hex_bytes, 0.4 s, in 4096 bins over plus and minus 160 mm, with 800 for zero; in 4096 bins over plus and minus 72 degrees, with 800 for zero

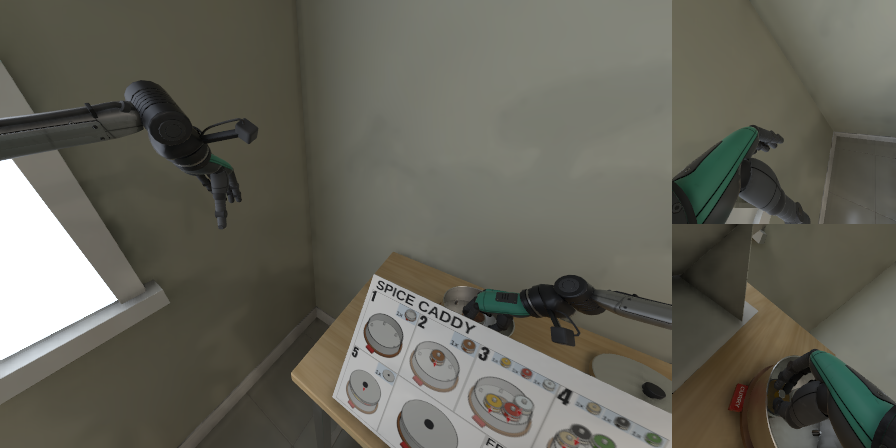R 370 529 348, -2 100 2, -79 -3 61, 10, tips 15 35 124, 24 60 125, 7 61 125, -10 41 61, -21 40 54. L -229 226 427, 0 100 0, 15 0 -99, 96, tips 15 12 123, 21 -106 124, 4 -106 125, -13 -107 122, -28 -104 102. Base. Camera 1463, 0 52 85, 100 0 0

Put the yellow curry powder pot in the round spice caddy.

7E572D6588037FE845DD27FF7F380980080F800800800800800800800800800800800800800800800800000800800800800800800800800800800800800800800800800800800
